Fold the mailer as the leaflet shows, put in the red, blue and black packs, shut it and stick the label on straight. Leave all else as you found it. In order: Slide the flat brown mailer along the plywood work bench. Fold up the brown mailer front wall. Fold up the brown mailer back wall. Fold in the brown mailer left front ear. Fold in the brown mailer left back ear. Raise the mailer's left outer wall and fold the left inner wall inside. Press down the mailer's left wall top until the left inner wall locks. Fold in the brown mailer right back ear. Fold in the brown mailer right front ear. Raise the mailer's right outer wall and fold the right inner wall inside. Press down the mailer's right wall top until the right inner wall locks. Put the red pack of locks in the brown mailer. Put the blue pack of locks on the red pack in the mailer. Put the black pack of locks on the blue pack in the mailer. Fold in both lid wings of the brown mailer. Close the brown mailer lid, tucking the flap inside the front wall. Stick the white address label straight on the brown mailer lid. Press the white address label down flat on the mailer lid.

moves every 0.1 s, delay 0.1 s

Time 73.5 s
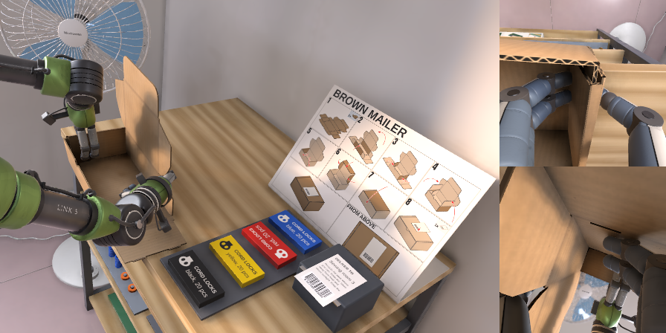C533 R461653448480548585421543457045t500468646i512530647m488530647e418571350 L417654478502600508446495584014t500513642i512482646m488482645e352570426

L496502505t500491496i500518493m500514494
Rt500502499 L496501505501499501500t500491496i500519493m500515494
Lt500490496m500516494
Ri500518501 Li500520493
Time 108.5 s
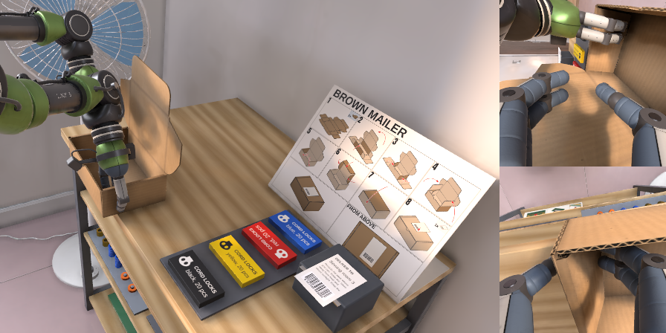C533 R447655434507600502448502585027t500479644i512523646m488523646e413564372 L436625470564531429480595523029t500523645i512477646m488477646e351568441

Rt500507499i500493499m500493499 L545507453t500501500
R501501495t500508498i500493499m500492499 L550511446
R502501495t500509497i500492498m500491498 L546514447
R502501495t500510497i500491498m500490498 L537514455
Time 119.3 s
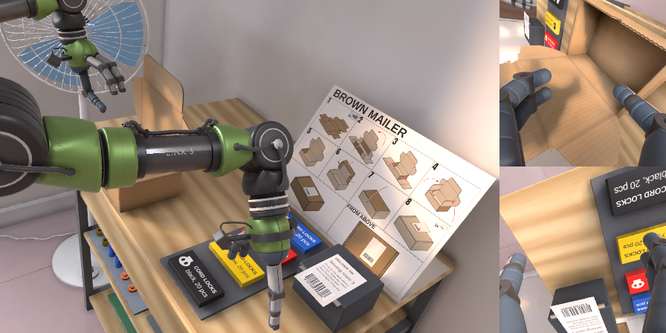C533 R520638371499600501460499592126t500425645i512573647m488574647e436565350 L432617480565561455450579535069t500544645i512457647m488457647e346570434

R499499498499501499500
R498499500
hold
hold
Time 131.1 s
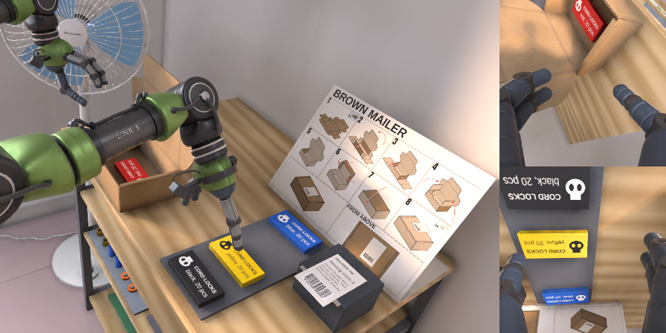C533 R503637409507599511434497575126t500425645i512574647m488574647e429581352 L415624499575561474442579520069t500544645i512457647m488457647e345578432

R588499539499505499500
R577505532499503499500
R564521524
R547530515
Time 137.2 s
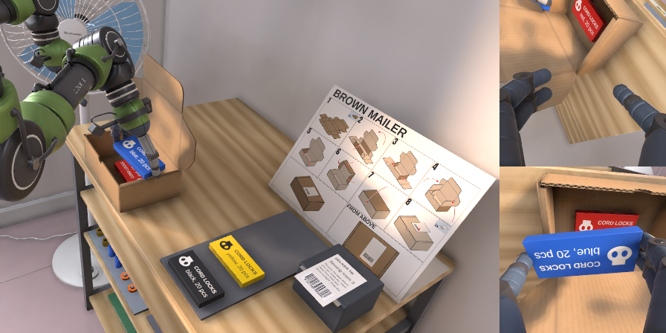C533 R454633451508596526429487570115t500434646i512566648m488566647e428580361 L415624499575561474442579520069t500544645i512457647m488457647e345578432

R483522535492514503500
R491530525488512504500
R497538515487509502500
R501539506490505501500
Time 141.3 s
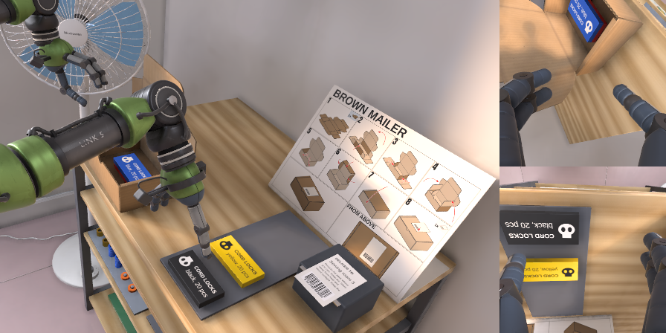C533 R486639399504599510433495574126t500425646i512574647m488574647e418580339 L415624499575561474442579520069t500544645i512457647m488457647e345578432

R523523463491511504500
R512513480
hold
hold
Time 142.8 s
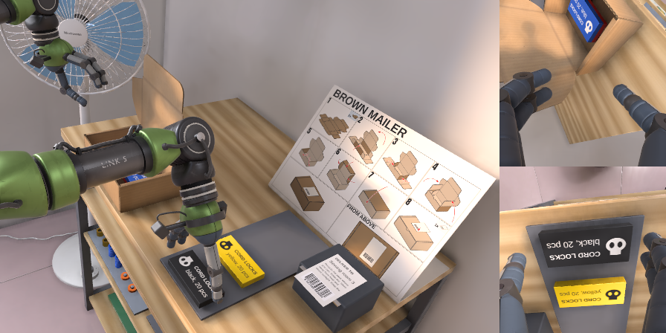C533 R494650388500600500442500581126t500425646i512574647m488574647e421581344 L415624499575561474442579520069t500544645i512457647m488457647e345578432

R500513501
hold
hold
Rt500504500i500496500m500496500
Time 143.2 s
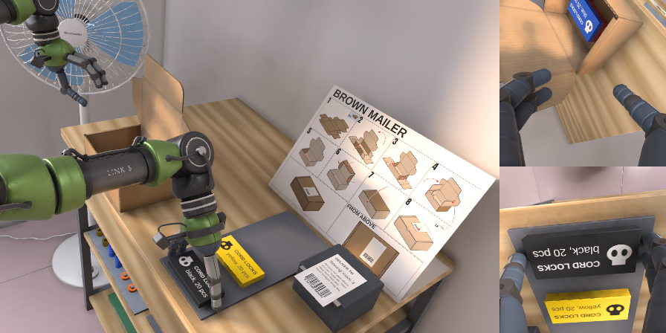C533 R494656390500600500442500581126t500425646i512574647m488574647e422581346 L415624499575561474442579520069t500544645i512457647m488457647e345578432

Rt500512500i500488500m500488500
Rt500503501i500498501m500498501
Rt500501499i500499499m500499499
Rt500501500i500499500m500499500
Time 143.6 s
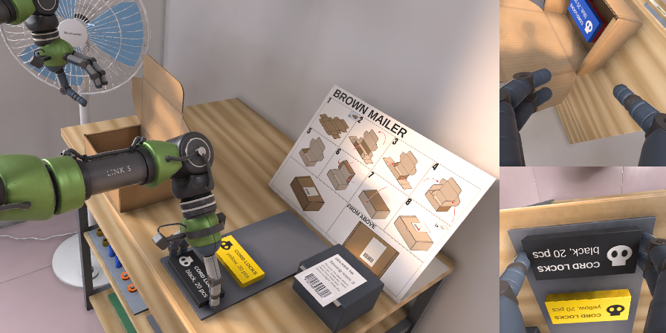C533 R494656389500600500442500581121t500431646i512568647m488569647e422581346 L415624499575561474442579520069t500544645i512457647m488457647e345578432

Rt500507501i500493501m500494501
Rt500510503i500491502m500492502
Rt500510503m500492502
Rt500510502i500491502m500492502
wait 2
R498484501m500492502
R495468505501499500500
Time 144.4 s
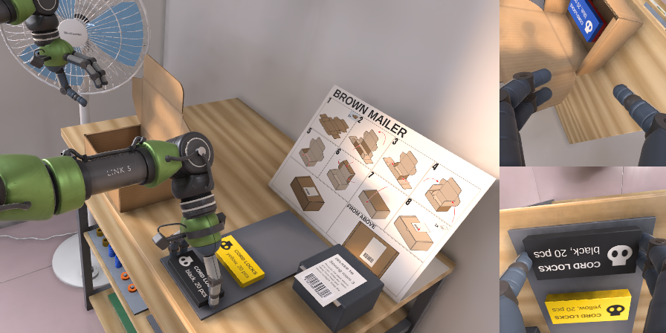C533 R494656389500600500442500581115t500434646i512566647m488566647e422581346 L415624499575561474442579520069t500544645i512457647m488457647e345578432

R483454520505493497500
R470449537509488495500
R459456551512486494500
R454466560513488495500
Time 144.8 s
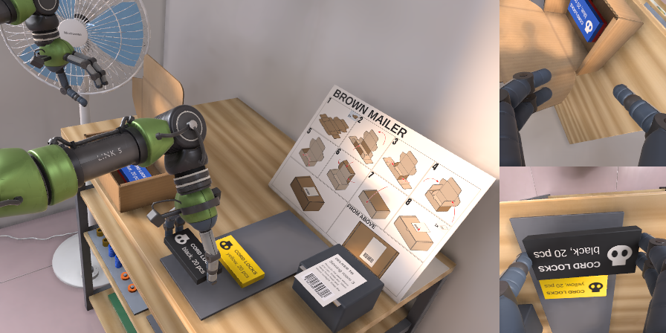C533 R490644396503600505437498577115t500434646i512566647m488566647e420580342 L415624499575561474442579520069t500544645i512457647m488457647e345578432

R451478565512491497500
R451485568511494499500
R452490569510496500500
R453493568508498501500
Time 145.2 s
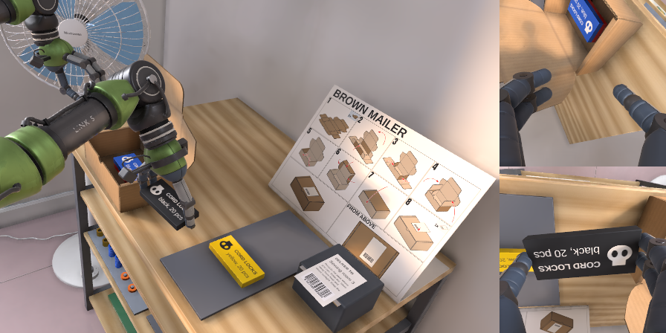C533 R475634418507598519428492569115t500434646i512566647m488566647e422580341 L415624499575561474442579520069t500544645i512457647m488457647e345578432

R455496565506499501500
R457498563504501501500
R461502560503504500500
R465506557501508500500
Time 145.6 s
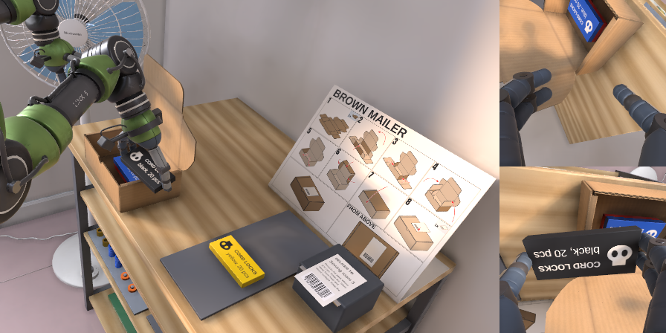C533 R460632441507596526427487567115t500434646i512566647m488566647e427581353 L415624499575561474442579520069t500544645i512457647m488457647e345578432

R472511548500511501500
R479516540497512502500
R488526529490511504500
R495535522482511506500
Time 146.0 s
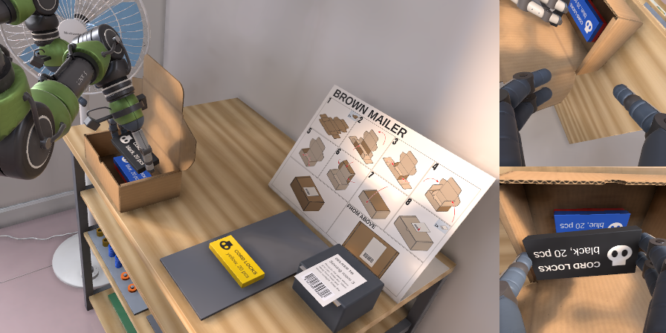C533 R450636459510596525435487575115t500434646i512566647m488566647e428578372 L415624499575561474442579520069t500544645i512457647m488457647e345578432

R499534513483508506500
R500527505t500507502i500492502
R500516499496502502500t500503501i500497501m500497501
R500508497t500499500i500501500m500501500
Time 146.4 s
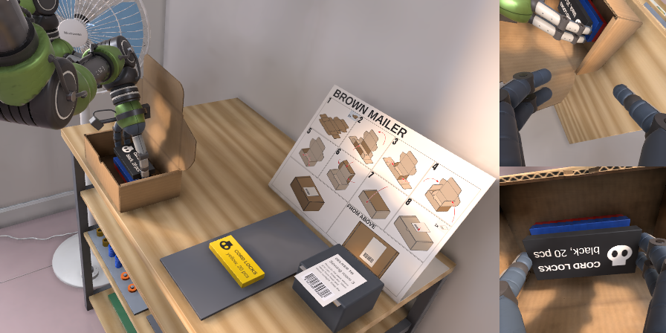C533 R449647465505600507443497582115t500434646i512566647m488566647e430571391 L415624499575561474442579520069t500544645i512457647m488457647e345578432

Rt500499500i500502500m500502500
Rt500497500i500503500m500503500
Rt500496500i500504500m500504500
Rt500494500i500505500m500504500
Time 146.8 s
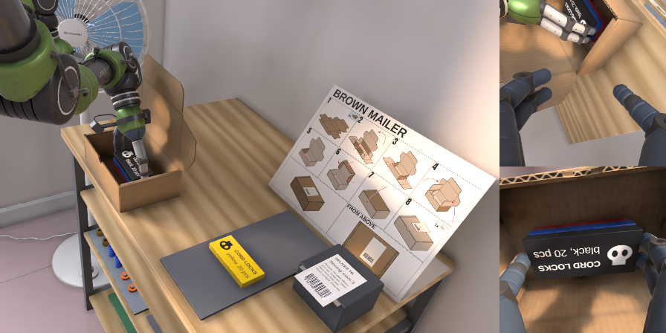C533 R449649464505600506444498583120t500431646i512568647m488568647e430571392 L415624499575561474442579520069t500544645i512457647m488457647e345578432

Rm500504500
R500499499
Ri500501500
hold
hold
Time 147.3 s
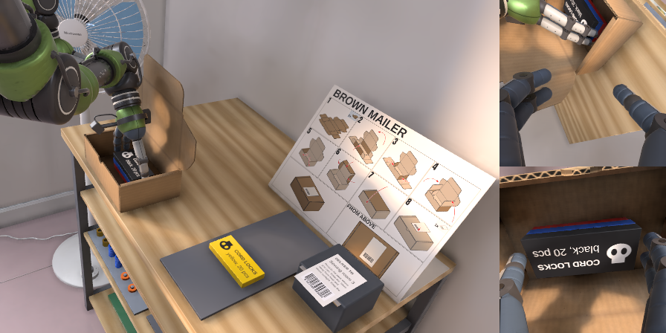C533 R449649464504600506444498583126t500425646i512574647m488574647e430571392 L415624499575561474442579520069t500544645i512457647m488457647e345578432

hold
R500483498501499500500t500501500i500498500m500499500 L501495499506510501500t500499500i500501500m500501500
R498466496504498500500t500503501i500497501m500498501 L502490498513520502500i500500499m500500499
R496456490513493499500t500508503i500493502m500494502 L503487498518527502500t500495500i500504500m500504500
R495456482520487499500t500506499i500494499m500494499 L504486497519528502500t500497500i500503500m500503500
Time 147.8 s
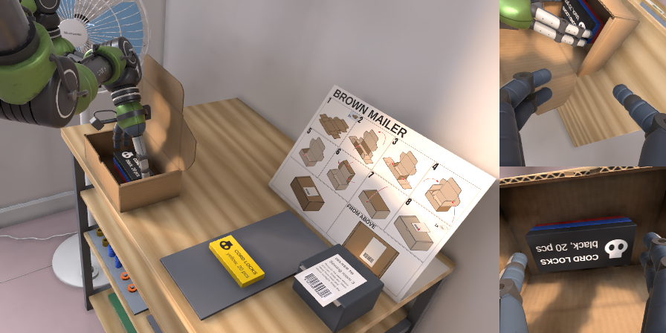C533 R449645464504600508443496582126t500426646i512572647m488573647e430572390 L415623499572563471444577530068t500543645i512458647m488458647e346578433

R504453474520477500500t500509499i500490499m500490499 L505486496519528502500t500496500i500503500m500503500
R518446469515469500500t500506498i500492499m500493498 L505486496519528503500t500499500i500502500m500502500
R534441463510460499500t500509499i500492499m500491499 L506487497518527503500t500495500i500503500m500503500
R544440459508455497500t500502500i500498500m500499500 L506487498517526502500t500498500
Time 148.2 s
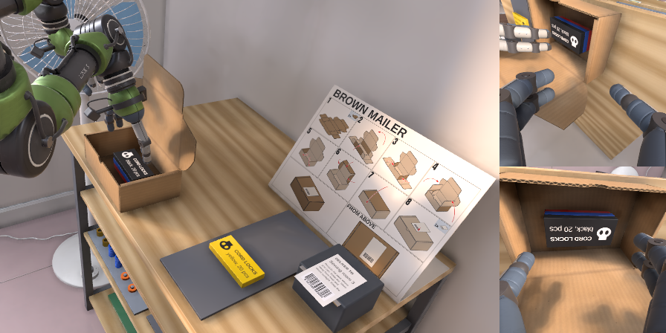C533 R449629458500596529426481565109t500436646i512562647m488563647e428579368 L416619498559572464458566563061t500539645i512461646m488461646e347577433

R547445459506455496500i500499500m500499500 L506487498516525502500t500495500i500504500m500504500
R545451463505460495500t500507500i500495500m500492500 L506487497516524502500t500499500i500502500m500502500
R535463475503471496500t500510500i500490500m500489500 L506488497515523502500t500496500i500503500m500503500
R524476487502483497500i500489500m500489500 L506489497514521502500t500499500
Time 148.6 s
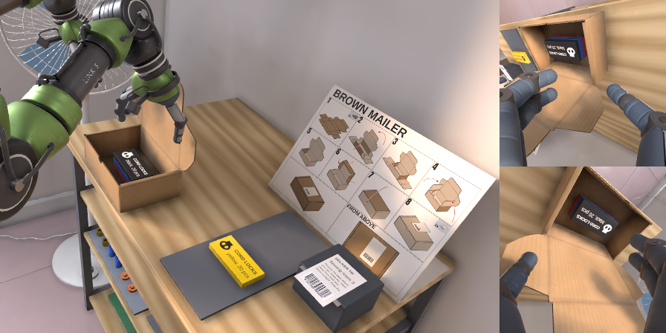C533 R464610445487593533404480519102t500440646i512559647m488559647e427581352 L418615497546581463480550584054t500536645i512464647m488464647e349577432

R515486498t500499500i500499500m500500499 L507489498513520501500
R510491503t500505500i500496500m500496500 L507489498512518501500i500502500m500502500
R508493505t500503500i500495500m500496500 L508488498511516501500
R507494505t500510499i500492500 L508488497510515501500t500498500i500503500m500503500
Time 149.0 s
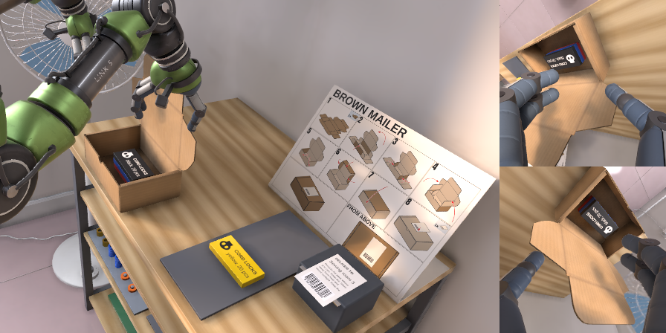C533 R470603442484593532402482504087t500447646i512551647m488551647e428581353 L420611497536587466501536593051t500534645i512466647m488466647e350577432

R508494505t500508499i500495500m500495500 L508489497509513501500t500495499
R508494505i500495500m500495500 L508489497508512501500t500498500
R508495505t500505500i500495500m500495500 L509490498507510501500t500496499i500504499m500504499
R507496505t500505500i500495500m500495500 L509490498506509501500t500499501i500503500m500503500
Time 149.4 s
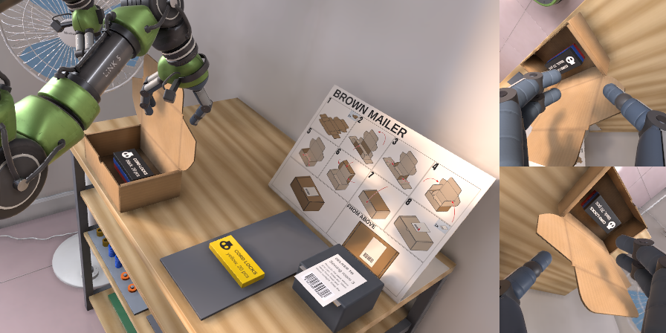C533 R473601444484593532402482504071t500456645i512544647m488545647e430581356 L423608496530591471516525595046t500531645i512468647m488468647e351577431

R507496505t500505500i500495500m500495500 L510490499505508500500t500496500i500503500m500503500
R506496505t500505500i500495500m500495500 L510490499504506500500t500499500
R506497504t500505500i500495500m500495500 L510490499502504500500t500496499i500503499m500503499
R506497504t500505500i500495500m500495500 L511490500502503500500t500500501i500501500m500501500
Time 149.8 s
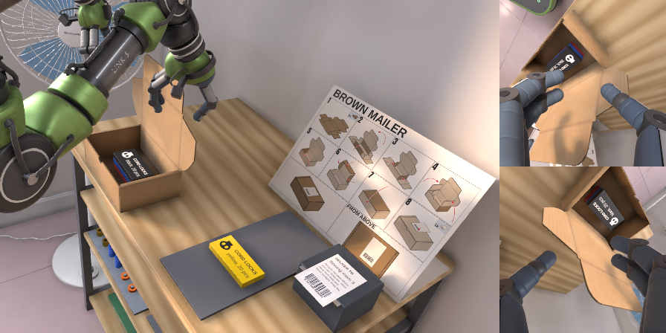C533 R476600446484593532402482504060t500462645i512538647m488539647e431580359 L427605496526593474525519595040t500529645i512471646m488471646e353577432

R505498504t500505500i500495500m500495500 L516490503t500501500
R505498503t500505500i500495500m500495500 L523490508
R504499502t500505500i500495500m500495500 L530491513t500501500
R503499502i500495500m500495500 L533493515
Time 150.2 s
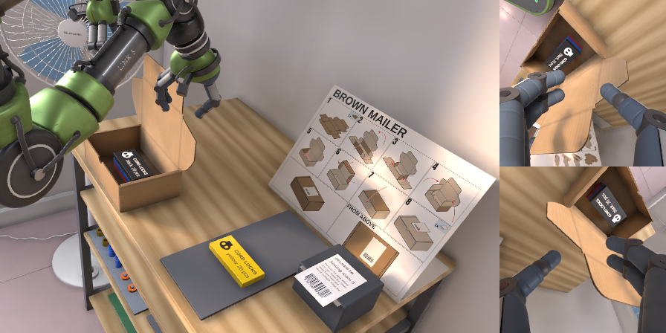C533 R478600448484593532402482504049t500467645i512533647m488534647e432580361 L432601497526593475528518594039t500529645i512472646m488472646e357575435

R501505504i500498500m500498500 L528499510
R499512505t500507499i500494499m500494499 L520507502
R495523508t500502500i500498500m500498500 L512521495
R493530509t500499500i500499500m500498500 L508531491
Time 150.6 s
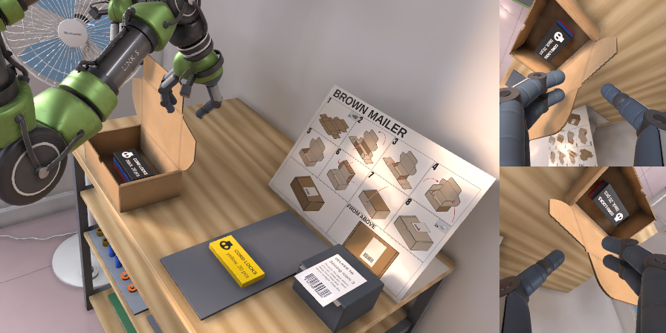C533 R479601449484593532402482504040t500471645i512529647m488530647e433580362 L442601501525593475528518594040t500529645i512472646m488472646e364571440

R493525507 L505527492
R496515504t500498500 L502516495
hold
hold
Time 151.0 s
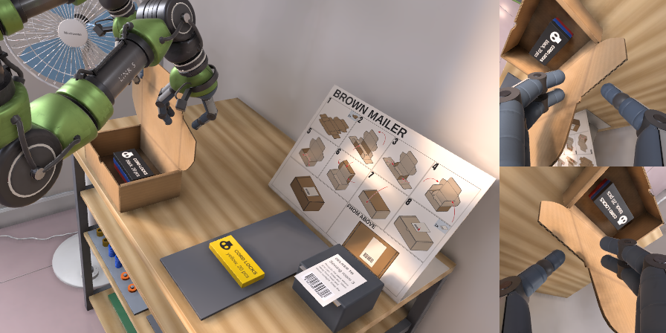C533 R477610452484593532402482504039t500471645i512527647m488528647e432580361 L444610498526593475528518594040t500529645i512472646m488472646e363572438

hold
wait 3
R499498499
hold
hold
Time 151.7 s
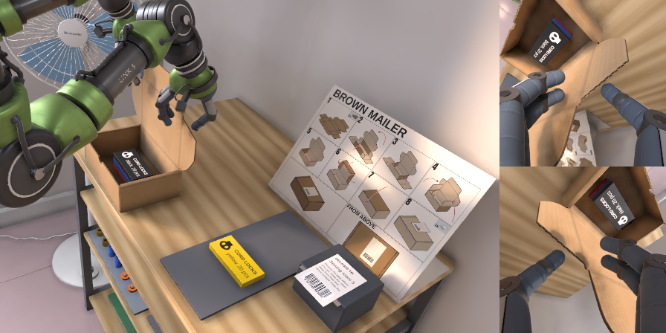C533 R477610452484593532402482504039t500471645i512527647m488528647e432580361 L444610498526593475528518594040t500529645i512472646m488472646e363572437

hold
R500500498497509503500t500503500i500497500m500497500 L501500498498491505500t500497500i500503500m500503500
R500501498494519507500t500502500 L503501496495481508500i500502500m500502500
R499502497494527509500t500508498i500494498m500494498 L502502495493474508500t500492498i500506499m500506499
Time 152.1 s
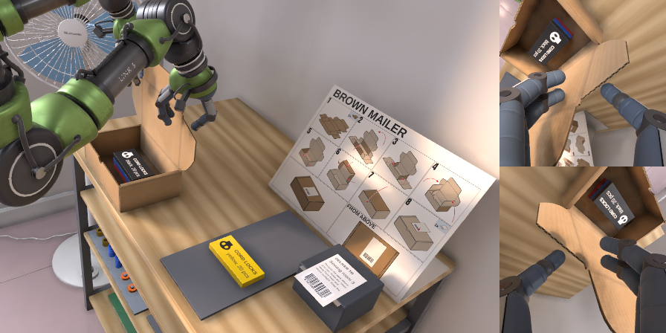C533 R477610452484594532402480510037t500472645i512526647m488527647e432580361 L444610498524594475522520595038t500528645i512473646m488473646e364572437

R498503497497530508500t500501500i500498500m500499500 L499503496493471505500t500498500i500501500m500501500
R495504495501530508500t500507499i500494499m500494499 L495503495492471500500t500493498i500505499m500505499
R492503493506529508500t500510497i500492498m500491498 L492502493491471496500t500489497i500508498m500508498
R490503493510528508500t500512496i500490497m500489497 L491503492490471492500t500490497i500507498
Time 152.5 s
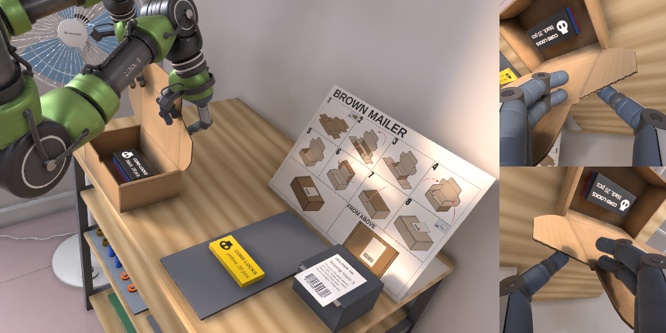C533 R477611451486593535414471542029t500477645i512521646m488524646e434580364 L445611497528593475489529595030t500524645i512477646m488476646e366571438

R489504493513528508500t500510497i500494498m500490498 L491504491489472490500t500491497i500506499
R489503495515527508500t500506499i500498500m500493499 L493503491488473488500t500491498i500504500m500510498
R490503496516527508500t500503500i500501501 L494503491487474487500t500493499i500502500m500508498
R492502496519525508500t500499501i500503502m500499500 L495502493486475484500t500498500i500499500m500505499
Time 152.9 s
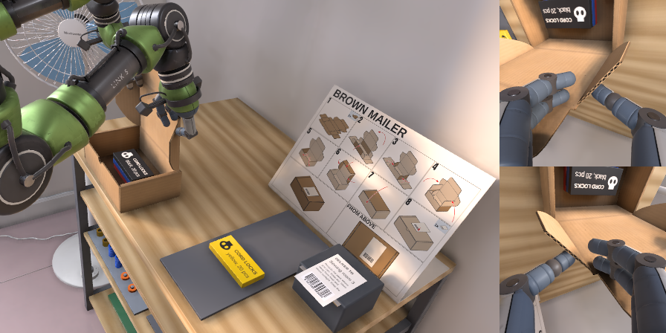C533 R473612449492585552434456561016t500483643i512514644m488518645e430581357 L442612494547585476464543583019t500517643i512484644m488479646e361574435

R493502496523523509500t500494502i500507502m500504501 L494501495485477480500t500505501i500494501m500499500
R494501494528521509500t500491503i500509502m500507501 L493501496484479476500t500509503i500491502m500496501
R495500494531520509500t500492502i500508501m500508501 L493500497483480473500t500509502i500492502m500494501
R496499493534519510500t500494501m500507501 L493500498481481471500t500508502m500494501
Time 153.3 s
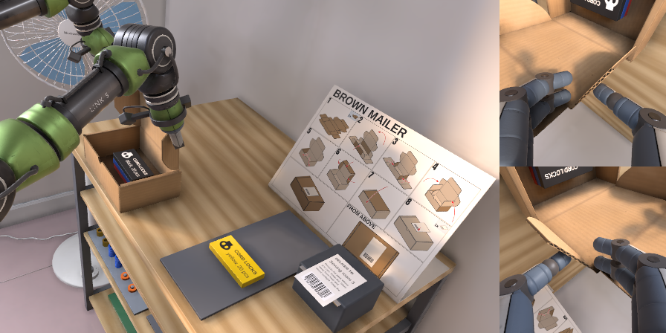C533 R472612449502567574456434561027t500477645i512521646m488521646e424581345 L441612493571567477457566562026t500522644i512479646m488479646e353577431

R497499494535517511500t500495501i500503500m500506501 L494500498479483470500t500506501i500497501m500494501
R498500495534514514500m500505501 L495501499478486472500i500498500
R499501496531511517500t500496500i500502500m500505500 L496502500476488475500t500504501i500497500m500495501
R501502496528508521500t500497500i500502500m500502500 L497502502473492479500i500498500
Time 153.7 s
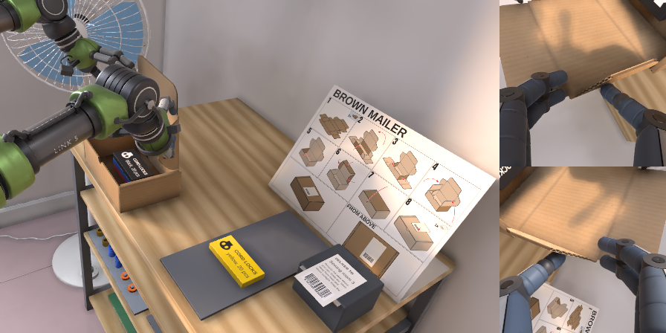C533 R471612447512534593476410536038t500471646i512525646m488527647e414578330 L439612492592534481474590535038t500529646i512475647m488473647e345579426

R503503496526504525500t500497500i500503500 L498502503469497482500t500503500i500497500m500498500
R504503496524499529500 L499502505465502485500m500500499
R505502497522495530500 L499502505465505487500
R504499498516495522500 L499500503474505492500t500501500
